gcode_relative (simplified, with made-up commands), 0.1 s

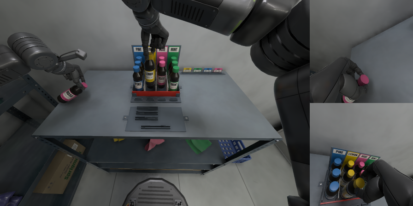R 565 37 1115, 9 13 -99, 89 -46 2, 13, tips 15 27 124, 15 65 125, 7 45 63, -10 43 56, -22 41 51. L 531 362 983, 1 1 -100, -94 -34 -1, 13, tips 15 -27 124, 16 -65 126, 6 -45 63, -10 -42 56, -22 -42 51. Base. Head 2 40. Camera 142 5 1291, 67 2 -74, 3 -100 0

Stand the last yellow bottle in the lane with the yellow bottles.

T1 G91 G1 X0.8 Y-0.2 Z-4.3 A0.0 B0.0 C0.0 S0.0
T2 G91 G1 X-3.3 Y8.5 Z14.6 A0.0 B0.3 C0.0 S0.0
